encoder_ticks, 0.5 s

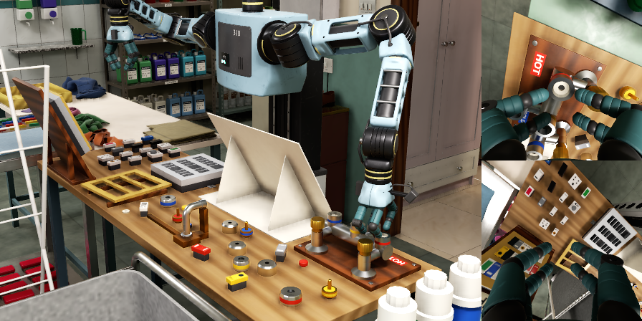R joints 142 100 -117 125 -82 115 74, 320 -399 355, 0 0 -100, -71 71 0, 27, tips 19 -22 131, 19 22 131, -19 22 131, -19 -22 131. L joints 61 124 -113 98 -75 42 -10, 105 626 87, 0 0 -100, 90 44 1, 30, tips 19 23 109, 19 -23 109, -19 -22 109, -19 22 108. Torso joints 844. Base. Camera 1011 1592 684, -47 -83 -31, -87 50 -1
3666,3185,713,3475,1117,3351,2893,27,19,-22,131,19,22,131,-19,22,131,-19,-22,131,2742,3458,767,3159,1193,2527,1932,30,19,23,109,19,-23,109,-19,-22,109,-19,22,108,844,0,0,2048

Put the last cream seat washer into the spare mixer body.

3664,3187,712,3476,1115,3349,2892,27,19,-22,131,19,22,131,-19,22,131,-19,-22,131,2735,3528,843,3206,1187,2603,1931,30,19,23,109,19,-23,109,-19,-22,108,-19,22,108,846,0,0,2048
